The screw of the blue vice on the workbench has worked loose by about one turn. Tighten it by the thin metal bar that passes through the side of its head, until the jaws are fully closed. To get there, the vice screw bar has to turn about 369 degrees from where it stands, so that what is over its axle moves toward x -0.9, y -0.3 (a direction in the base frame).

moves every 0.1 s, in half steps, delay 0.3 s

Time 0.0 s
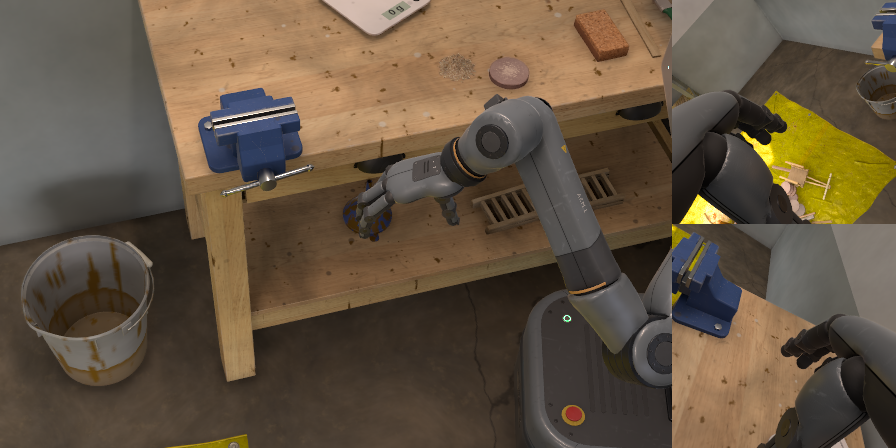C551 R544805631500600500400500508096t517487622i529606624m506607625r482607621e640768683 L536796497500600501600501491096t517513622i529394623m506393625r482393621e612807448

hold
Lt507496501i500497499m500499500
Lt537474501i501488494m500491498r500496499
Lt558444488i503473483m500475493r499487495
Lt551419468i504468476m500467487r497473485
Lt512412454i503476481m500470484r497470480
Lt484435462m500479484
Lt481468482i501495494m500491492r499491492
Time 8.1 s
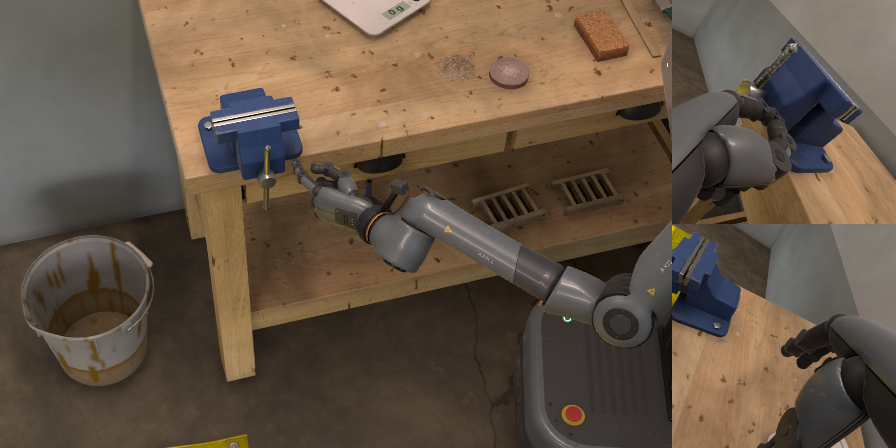C551 R544806632500600500400501508096t517487622i529606624m506607625r482607621e640768683 L512855569498520598600495504000t535423595i529390621m506460565r487463560e621843487

hold
hold
hold
L498504501
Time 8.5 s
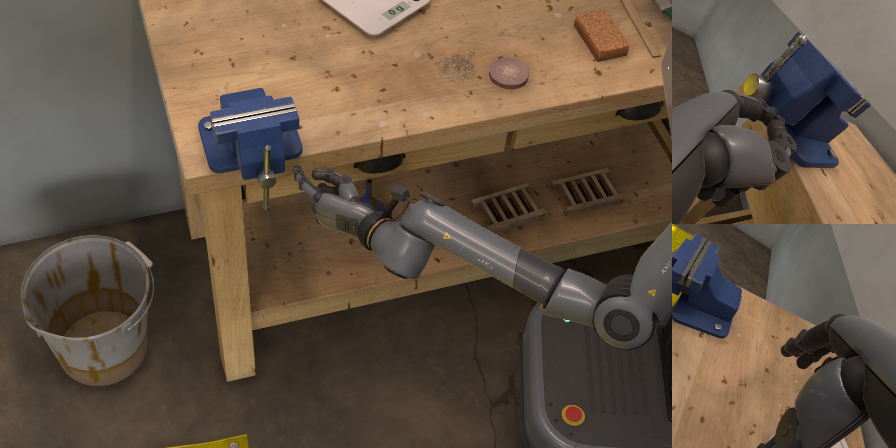C551 R544805631501600500400501508096t517487622i529606624m506607625r482607621e639768683 L512858569498520598600495504000t535423595i530390621m506460565r487463560e621843487

L494522499
L488540496
L474548494
L462546490
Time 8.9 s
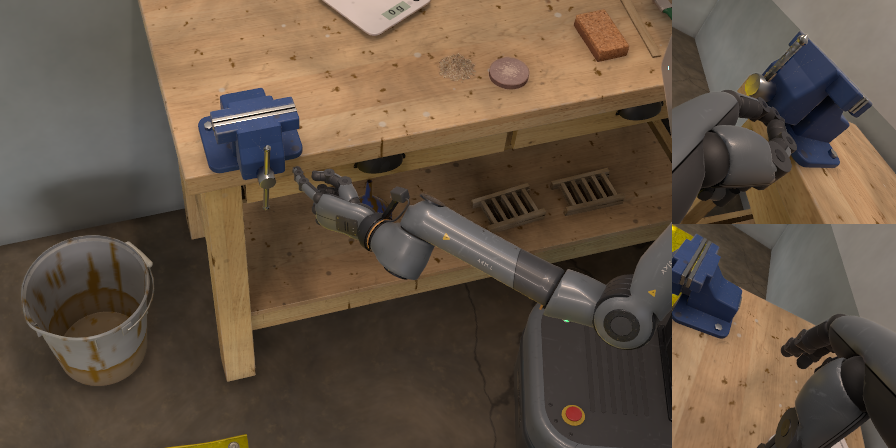C551 R544805631500600500400500508096t517487622i529606624m506607625r482607621e639768683 L512858569498520598600495504000t535423595i530390621m506460565r487463560e620843487

L458534488
L458522488
L455510487
L452500487
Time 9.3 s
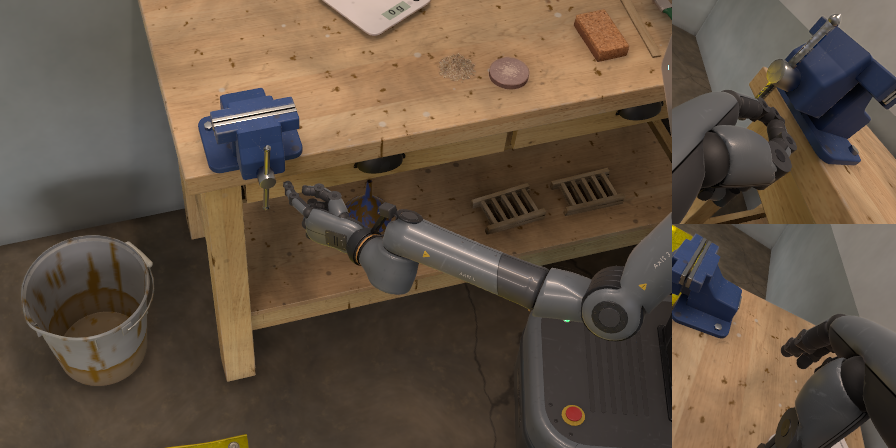C551 R544805631500600500400500508096t517487622i529606624m506607625r482607621e640768683 L505869567498520598600495503000t535423595i530390621m506460565r487463560e613840492

L447486486i500495498
L442476486i501491497
L444462490i501487496
L453450491i502482495
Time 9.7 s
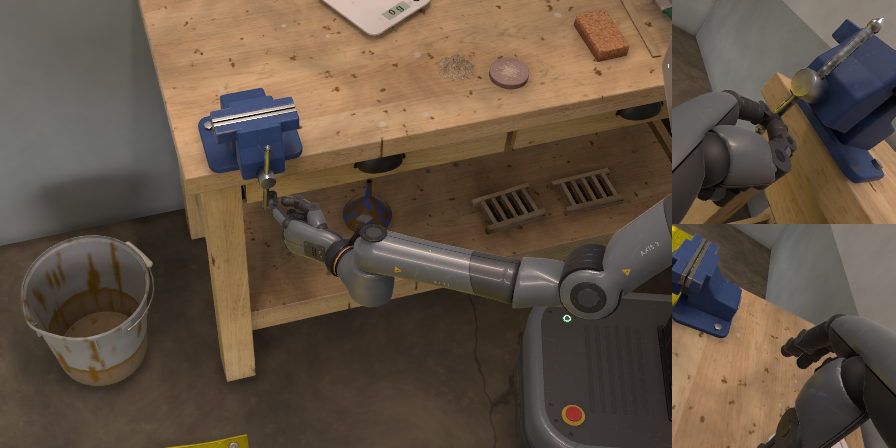C551 R545805631500600500400500508096t517487622i529606624m506607625r482607621e640768683 L497870564498520598600495503000t535423595i528403625m506460565r487463560e603834497

L465444495i502480495
L476444497i502479494
L483448500i502479493
L488454501i502480492
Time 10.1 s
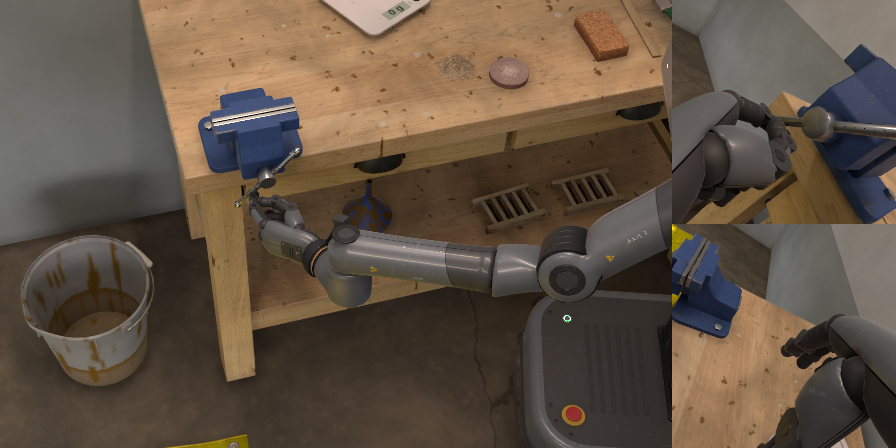C551 R544805631501600500400501508096t517487622i529606624m506607625r482607621e639768683 L488866562498520598600493503000t535423595i528407625m506460565r487463560e597828499

L494462502i502482493
L498466504i502482492
Li502484491
L495466503i501490494
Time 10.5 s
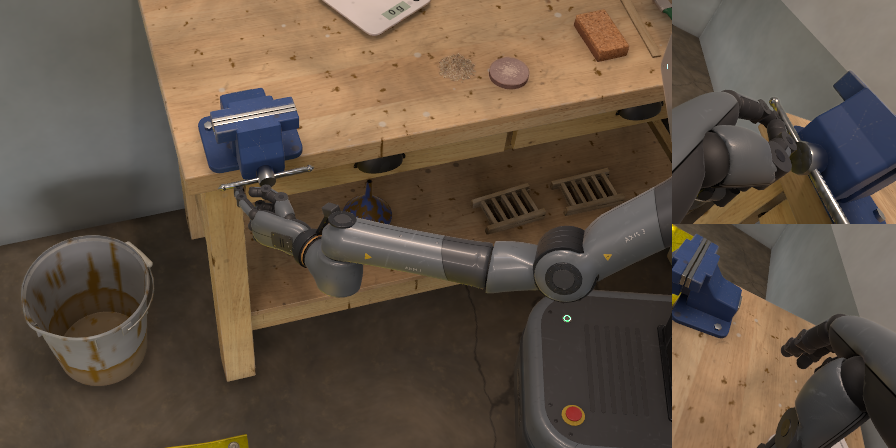C551 R543806631501600500400501508096t517487622i529606624m506607625r482607621e640768683 L486859562498521598600492503000t535423595i529393622m506460565r487463560e597827497

Li501493495
Li501490493
L498472504i501489492
L502492499i501490492
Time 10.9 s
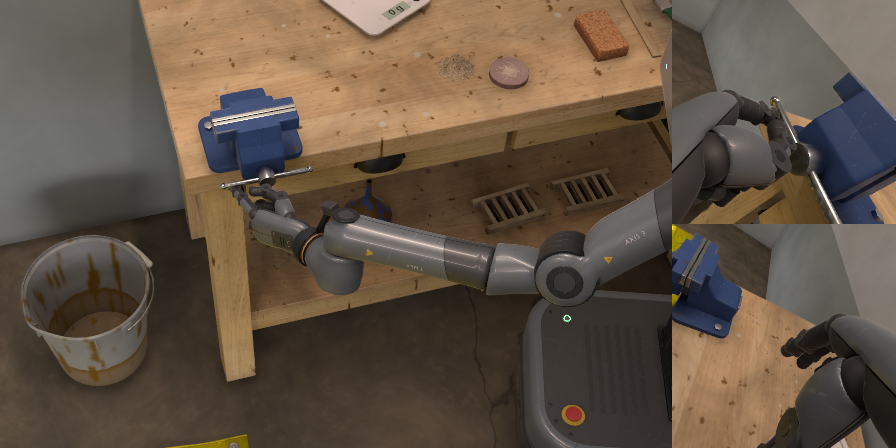C551 R543806631501600500400501508096t517487622i529606624m506607625r482607621e640768683 L486859562498521598599490504000t535423595i530386620m506460565r487463560e597827496

L506512491
L514518471
L521518449i500498497
L526514424i499508505e533522449
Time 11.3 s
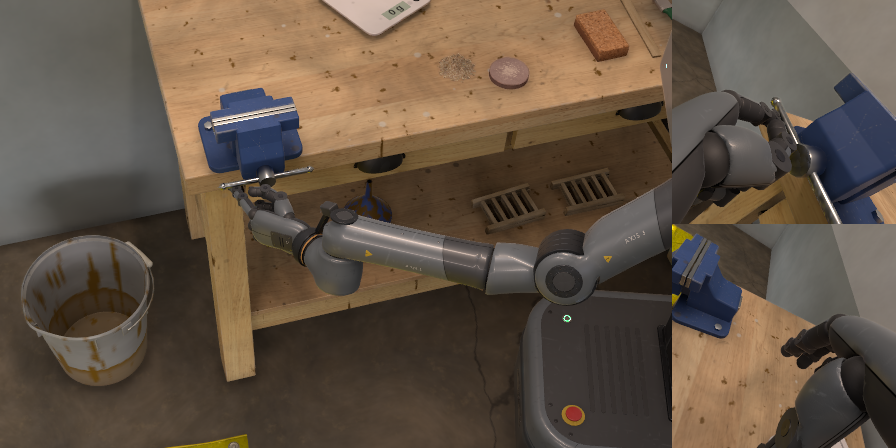C551 R544805631501600500400501508096t517487622i529606624m506607625r482607621e640768683 L486860561498520598600492504000t535423595i530383618m506460565r487463560e596827497

L529508415i499512507e534518443
L526506421i499511507e532514451
L521504439i499505503
L512502465
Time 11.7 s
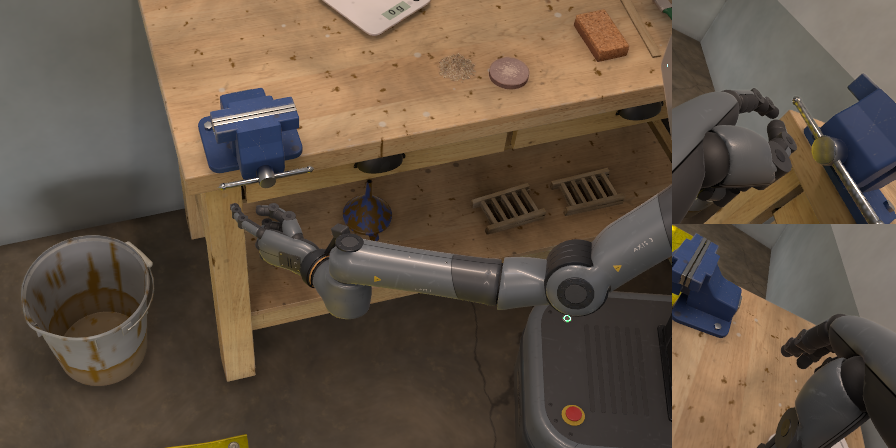C551 R544805631501600500400501508096t517487622i529606624m506607625r482607621e639768683 L490863549497520598600495504000t535423595i530382616m506460565r487463560e603831488

hold
hold
R500500500
hold
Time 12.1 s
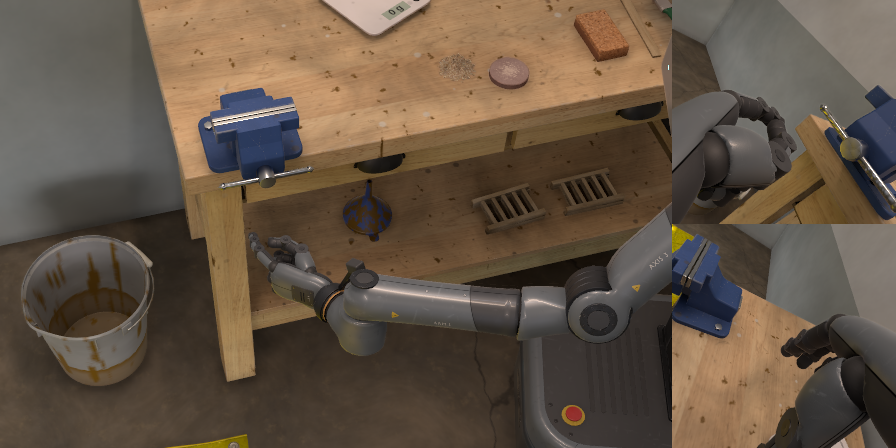C551 R544805631500600500400500508096t517487622i529606624m506607625r482607621e640768683 L494864538497520598600495504000t535423595i530390620m506460565r487463560e606833483

hold
Lt500502502m500500501
Lt499516516i500501501m500502511r500502505
Lt494542528i500503502m500489540r501501527
Lt489567527i500504503m500458556r499479554
Lt485573512m500435545r496443555
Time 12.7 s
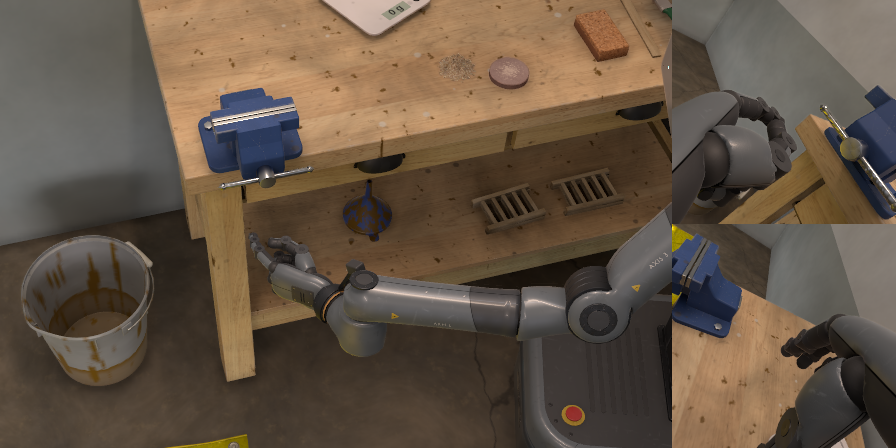C551 R544805631500600500400500508096t517487622i529606624m506607625r482607621e640768683 L494864538498520598600495503000t535424596i530390620m506460565r487463560e606833483

Lt487548502m500444520r495437534
Lt492527496r496456509
Lt496512497m500489499r498481499
Lr499488498
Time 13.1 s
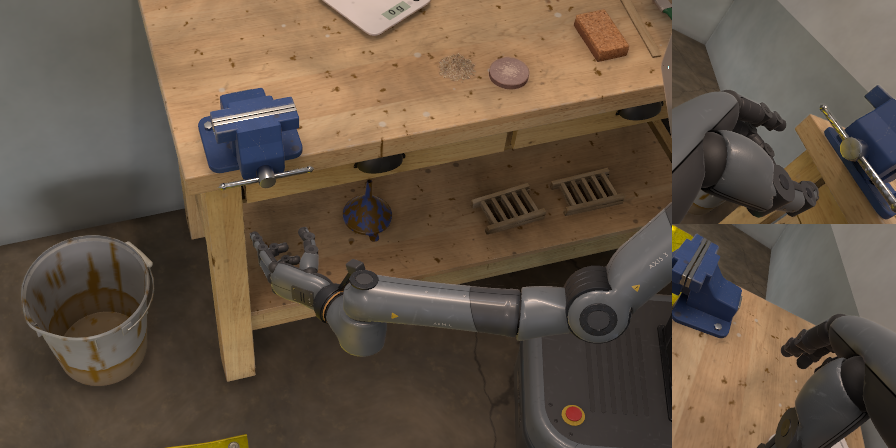C551 R544805631500600500400500508096t517487622i529606624m506607625r482607621e640768683 L494864538498520598600495503059t525484626i529393623m506425622r487445613e606833483

hold
Lm500499500
hold
Lr500499500
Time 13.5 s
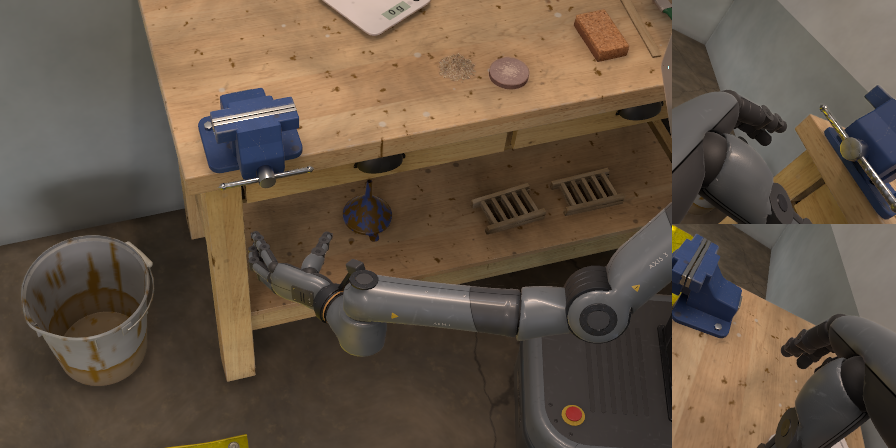C551 R544805631500600500400500508096t517487622i529606624m506607625r482607621e640768683 L494864538498520598600495503096t517512622i529394623m506394624r483398622e606833483

hold
hold
hold
hold
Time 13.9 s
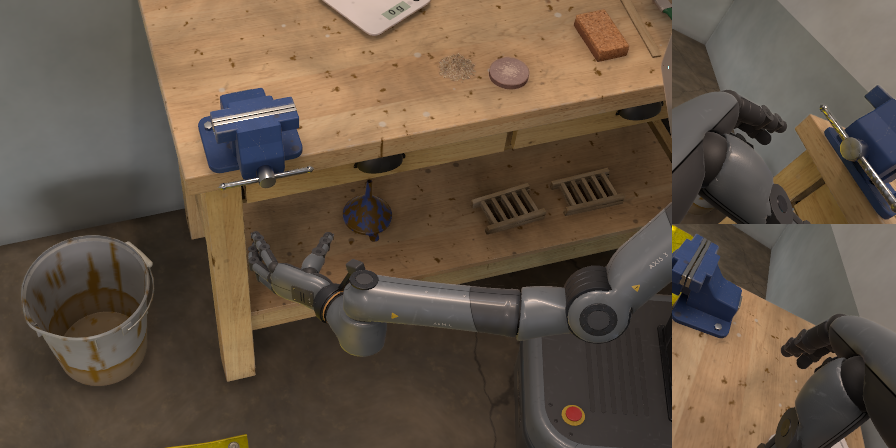C551 R544805631500600500400500508096t517487622i529606624m506607625r482607621e640768683 L494864538498520598600495503096t517513622i529394623m506393624r482393621e606833483

hold
hold
hold
hold
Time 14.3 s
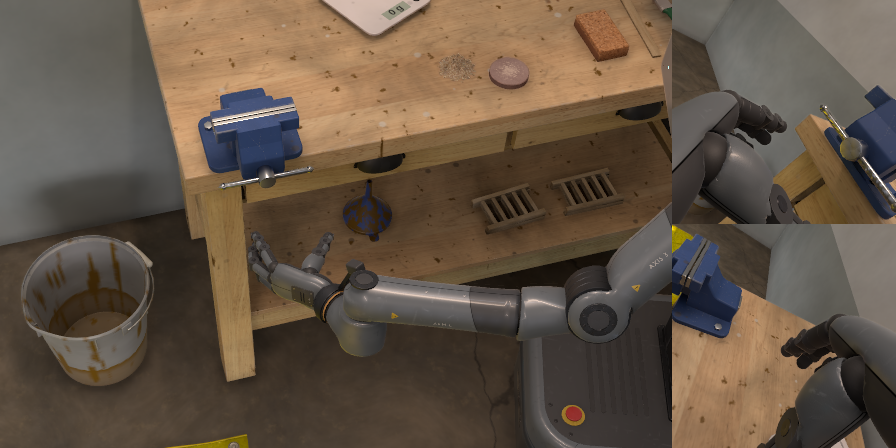C551 R544805631500600500400500508096t517487622i529606624m506607625r482607621e640768683 L494864538498520598600495503096t517513622i529394623m506393624r482393621e606833483

done
